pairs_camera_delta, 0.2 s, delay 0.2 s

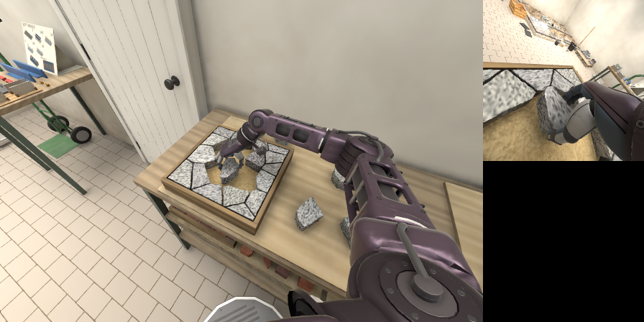R -37 18 644, 0 69 73, -100 3 -3, 51, tips 12 7 105, 20 72 105, 5 69 105, -8 34 48, -18 34 44. Base. Head -22 48. Camera 595, 0 -67 -74

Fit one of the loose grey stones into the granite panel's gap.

position x=+0 y=+6 z=+5 rotation rx=+0.0 ry=-0.1 rz=+0.0 grip=-15 thumb thumb_x=+1 thumb_y=+21 thumb_z=-3 index index_x=-1 index_y=-12 index_z=-1 middle middle_x=+0 middle_y=-10 middle_z=-2 ring ring_x=+0 ring_y=+0 ring_z=+0 little little_x=+0 little_y=+0 little_z=+0 | base forward=+0 left=+0 turn_left=+0.0
